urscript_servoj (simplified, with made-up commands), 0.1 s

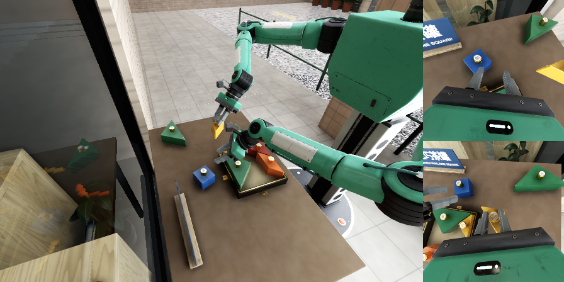R joints 82 56 -101 117 -139 52 63, 619 -223 162, 61 18 -77, 29 -96 0, 23. L joints 75 19 -98 92 -143 51 62, 674 -60 120, 58 -36 -73, -52 -85 0, 46. Torso joints 695. Base. Camera 881 412 682, -25 -68 -68, -94 35 0
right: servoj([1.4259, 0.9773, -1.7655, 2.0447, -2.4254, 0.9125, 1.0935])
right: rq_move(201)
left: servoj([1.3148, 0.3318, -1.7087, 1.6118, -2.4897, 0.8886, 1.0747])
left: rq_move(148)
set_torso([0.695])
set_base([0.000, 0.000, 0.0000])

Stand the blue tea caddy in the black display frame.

right: servoj([1.4449, 0.9540, -1.7796, 2.0961, -2.3937, 0.8667, 1.0073])
right: rq_move(255)
left: servoj([1.3645, 0.3571, -1.7544, 1.4944, -2.2824, 0.6840, 0.7981])
set_base([0.000, 0.000, -0.0002])
